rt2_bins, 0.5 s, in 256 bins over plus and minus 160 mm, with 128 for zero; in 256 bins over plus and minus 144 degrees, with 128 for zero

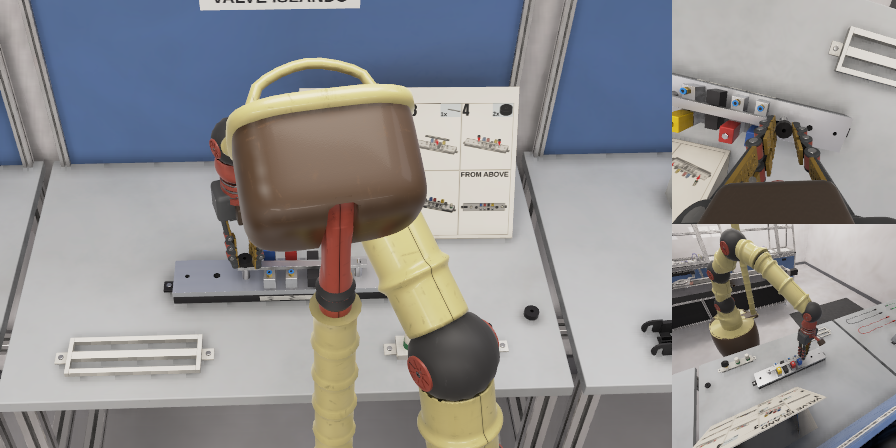R 577 296 91, 0 1 -100, -22 97 1, 25. Base. Camera -616 262 1386, 69 -8 -72, -10 -99 1

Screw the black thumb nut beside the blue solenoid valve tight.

0 128 128 128 128 128 74 220 128 128 128
